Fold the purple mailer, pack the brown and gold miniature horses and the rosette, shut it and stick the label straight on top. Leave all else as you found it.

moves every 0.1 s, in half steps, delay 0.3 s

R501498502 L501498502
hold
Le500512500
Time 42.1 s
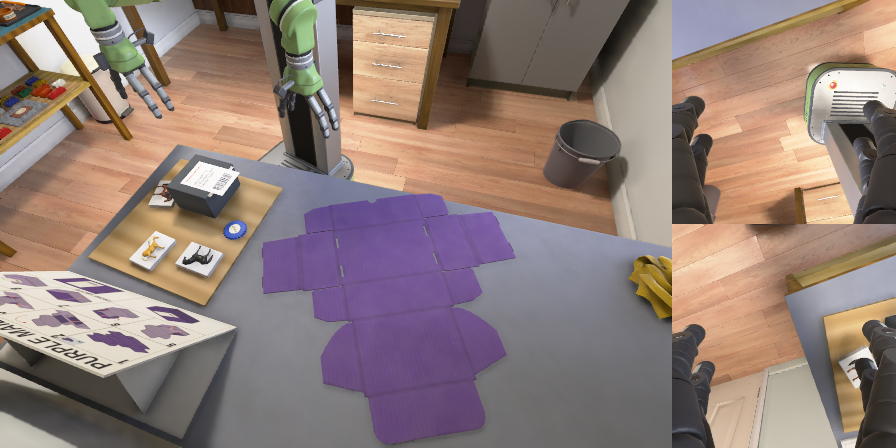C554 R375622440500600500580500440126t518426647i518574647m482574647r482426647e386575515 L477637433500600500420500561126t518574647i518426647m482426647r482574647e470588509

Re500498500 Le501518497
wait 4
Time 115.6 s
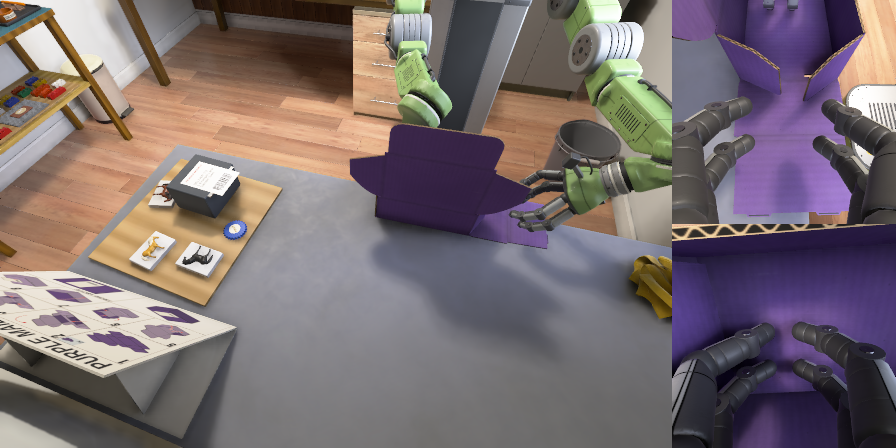C554 R537657381499600500595500468013t518485646i518515646m482515646r482485646e541600458 L594646363433571523532500595055t518538647i518466647m482466647r482534647e637595426

Rt500503499i500495498m500495498r500506498 Lt500500501i500492502m500492502r500507502
Rt500507498i500491497m500490497r500510497 L497500499r500505501
Ri500491497m500491497r500509497
Ri500494498m500494498r500506498 L497500499
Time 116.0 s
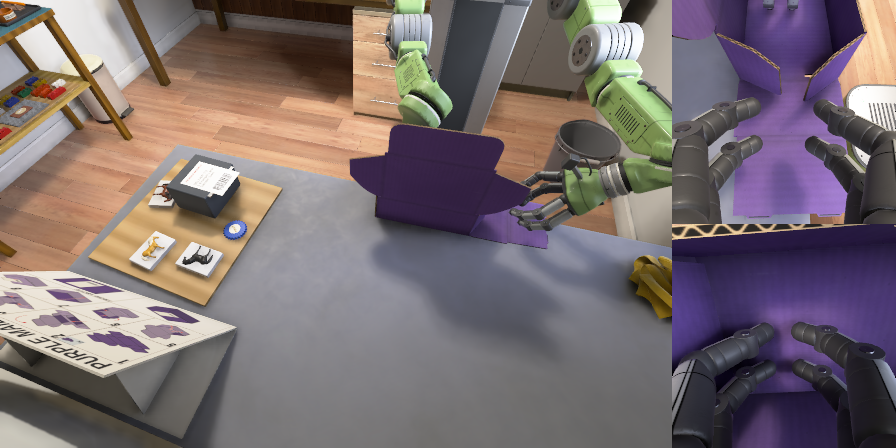C554 R537657381499600499595500468013t518485646i518514646m482514646r482485646e541600458 L594646363433570523532500595041t518531646i518473645m482474645r482527646e637596425

Ri500499500m500498500r500502500
Rt500498502i500502501m500502501r500499501 Lr500501500
Rt500496503i500504502m500503502r500497502
Rt500495503i500505502m500505502r500495502 L490510509499498498500
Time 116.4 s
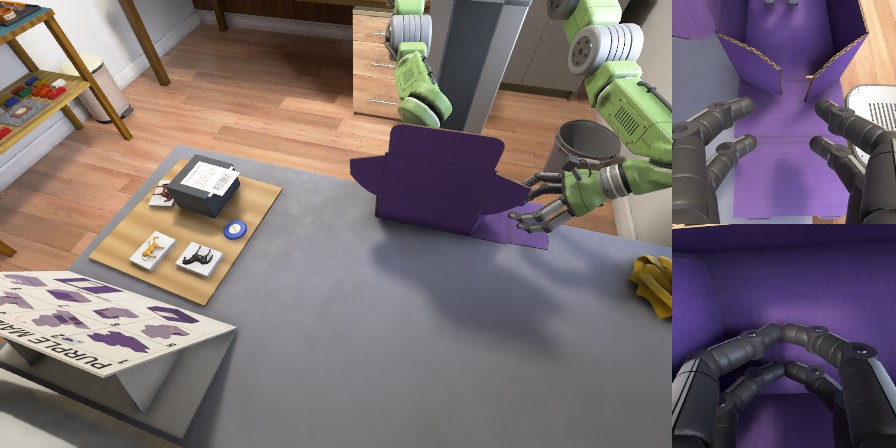C554 R536658380499600500595501468000t519492643i518506643m482506643r482493643e541600457 L594647363433570523532500595049t518533647i518468647m482467647r482532647e637596425

Ri500505502m500505502 L474530523499494498500
Rt500494502i500505502m500505502r500495502 L460538532500494500500t500498500i500501500m500501500r500499500
Ri500505502m500505502r500495502 L451528530500496500500t500493499i500510498m500510498r500490498
Ri500506502m500506502r500494502 L448514523500498500500t500498500i500503500m500502500r500498500
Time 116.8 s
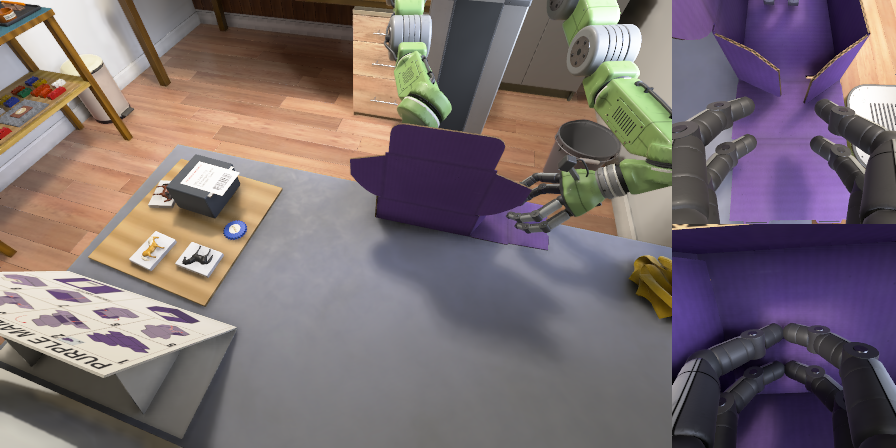C554 R536658380499600500595500468000t518492643i518508644m482508644r482492644e541600457 L593648364433571522531500595049t518533647i518467647m482467647r482533647e636596426

Rt500494503 L449506518t500495499i500506499m500506499r500494499
Ri500506503 L450500516t500499500i500502500m500502500r500498500
L452500515t500505500i500495500m500495500r500504500
L454500514t500512501i500487501m500487501r500513501
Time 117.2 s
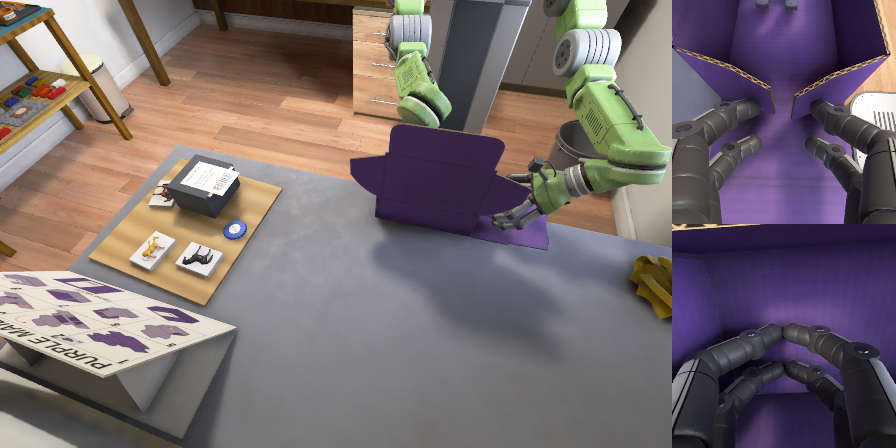C554 R536658380500600499595500468001t518491643i518508643m482508644r482492644e541600458 L583654369433571520529500596040t518529646i518473646m482472646r482528646e633601432

L456500514t500513501i500485501m500485501r500515501
L458498513t500511500i500486500
L458498513t500508500i500489500
L466500511t500506500
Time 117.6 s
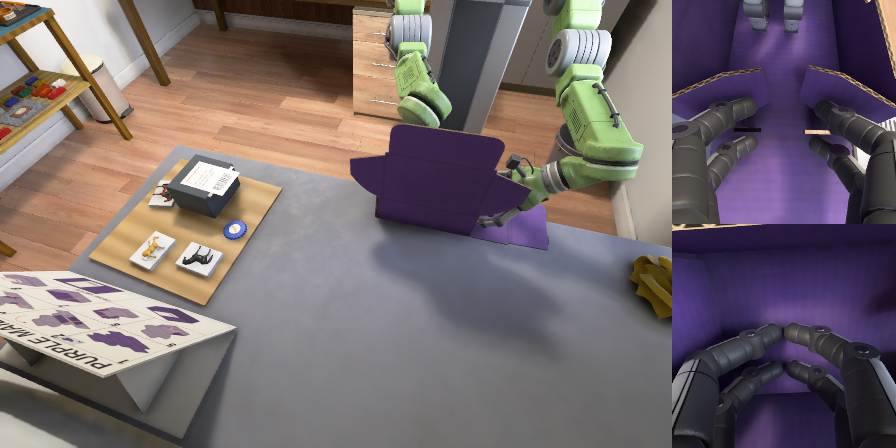C554 R537658380500600499595500468001t518491644i518508644m482509644r482491644e541600458 L573654372432571520529500596052t518535647i518467646m482465647r482534647e630602435

Li500494500
hold
Lt500498500i500503500m500504500r500496500
Lt500492499i500511499m500510499r500490499
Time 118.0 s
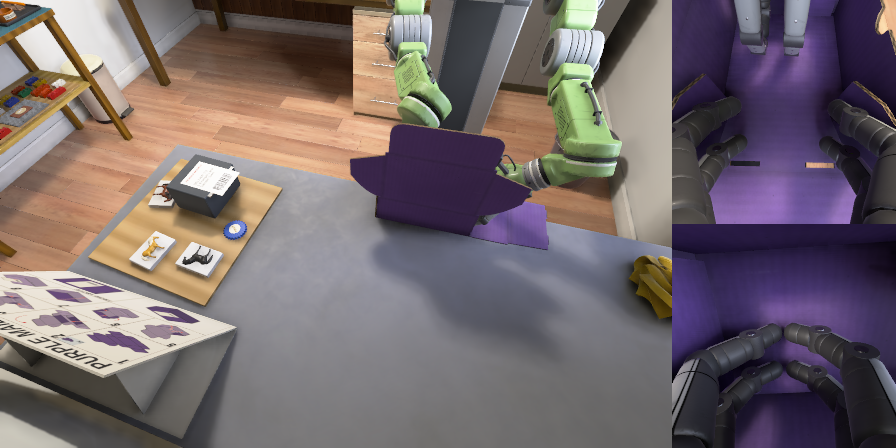C554 R537658380500600499595500468001t518491644i518508644m482509644r482491644e541600457 L566653374432571521529500596073t518545647i518456647m482458647r482541647e627602436

L520500496t500493499i500510499m500509499r500492499
L558498484t500499500i500501500m500500499r500501500
L590496474496498501500t500506500i500492500m500490500r500510500
L602492472492496502500t500508501i500490501m500488501r500512501
